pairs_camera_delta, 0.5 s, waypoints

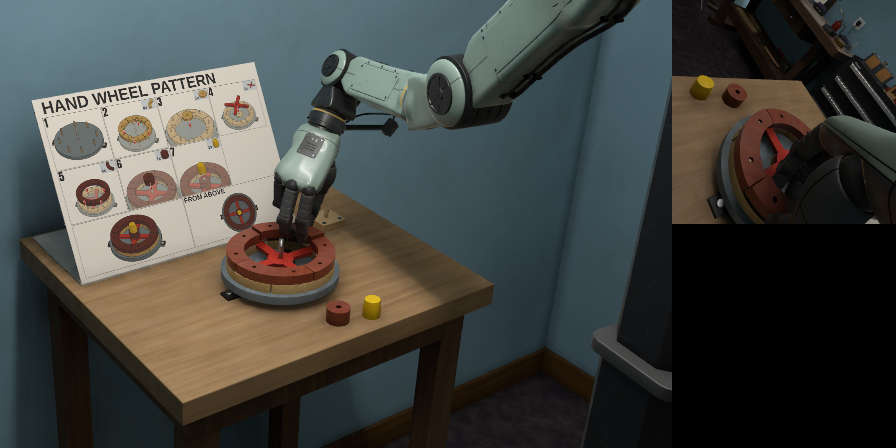R -56 4 1724, -17 84 52, -43 41 -81, 23, tips 18 34 148, 30 76 149, 8 77 150, -13 51 67. Base. Camera 854, 6 -89 -45

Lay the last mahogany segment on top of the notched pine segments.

position x=+0 y=+6 z=+3 rotation rx=+0.0 ry=+0.0 rz=+0.0 grip=-15 thumb thumb_x=+3 thumb_y=+29 thumb_z=-10 index index_x=-2 index_y=-15 index_z=-5 middle middle_x=-1 middle_y=-16 middle_z=-6 ring ring_x=+0 ring_y=+0 ring_z=+0 | base forward=+0 left=+0 turn_left=+0.0
